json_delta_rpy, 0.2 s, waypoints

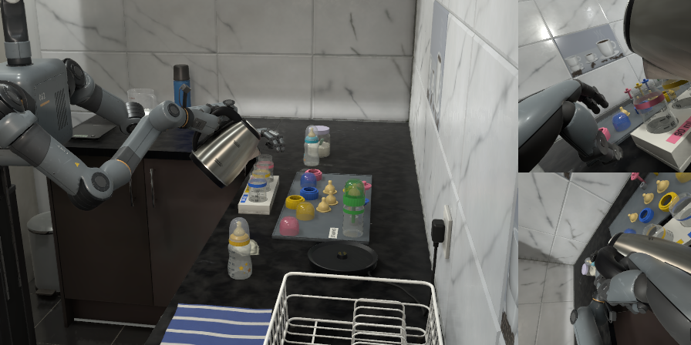R 520 318 261, 7 100 5, 84 -3 -55, 0, tips 39 72 99, 23 42 108, 6 35 71, -13 34 64. L 692 427 86, 50 -50 -71, -67 29 -68, 68, tips 16 -4 123, 27 -88 125, 6 -89 125, -13 -40 67. Base. Camera 837 -1664 727, -8 94 -32, 100 8 -1

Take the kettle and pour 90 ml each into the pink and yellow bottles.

{"right": {"position": {"x": 0.4, "y": 0.3, "z": 5.3}, "rotation": {"roll": -1.1, "pitch": 0.1, "yaw": 0.0}, "thumb": {"thumb_x": -3.2, "thumb_y": 12.1, "thumb_z": -14.3}, "index": {"index_x": -1.0, "index_y": -7.0, "index_z": -4.5}, "middle": {"middle_x": 0.0, "middle_y": 1.8, "middle_z": -3.0}, "ring": {"ring_x": -0.1, "ring_y": 1.7, "ring_z": -6.2}}, "left": {"position": {"x": -1.1, "y": -0.5, "z": 1.2}, "rotation": {"roll": 0.0, "pitch": -0.1, "yaw": 0.0}, "thumb": {"thumb_x": 0.1, "thumb_y": -0.1, "thumb_z": 0.0}, "index": {"index_x": 0.3, "index_y": -0.2, "index_z": 0.0}, "middle": {"middle_x": 0.0, "middle_y": -0.2, "middle_z": 0.0}, "ring": {"ring_x": -0.1, "ring_y": 0.1, "ring_z": -0.6}}}
